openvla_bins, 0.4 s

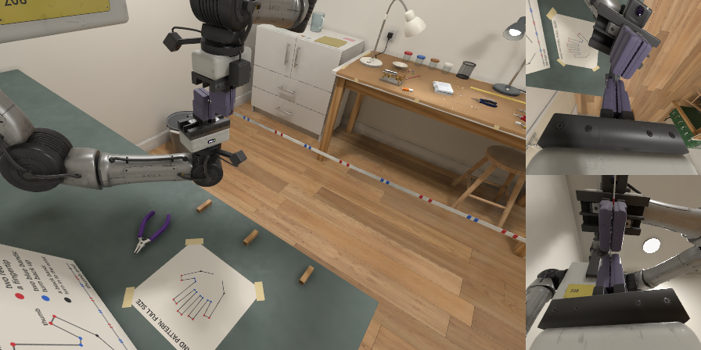R -116 -151 571, 9 -76 -65, 77 -36 53, 0. L -75 -127 543, -10 76 64, 58 -48 65, 0. Camera 632, 9 -76 -65

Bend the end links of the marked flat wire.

131 127 130 124 157 154 0 128 128 128 128 128 128 0
